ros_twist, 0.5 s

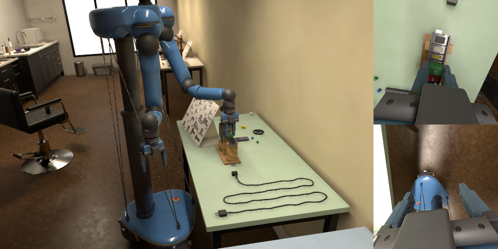R 135 -520 189, 0 0 -100, -82 -58 0, 94. L 489 -127 169, 4 -13 -99, -96 -26 0, 29. Base. Camera 461 -1629 886, -13 91 -40, 99 12 -5

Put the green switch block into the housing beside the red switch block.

right_twist: {linear: {x: 0.000, y: 0.000, z: 0.000}, angular: {x: 0.00, y: 0.00, z: 0.00}}
right_gripper: {position: 0.094}
left_twist: {linear: {x: 0.001, y: -0.001, z: -0.028}, angular: {x: 0.00, y: 0.00, z: 0.00}}
left_gripper: {position: 0.000}
cmd_vel: {linear: {x: 0.000, y: 0.000}, angular: {z: 0.000}}
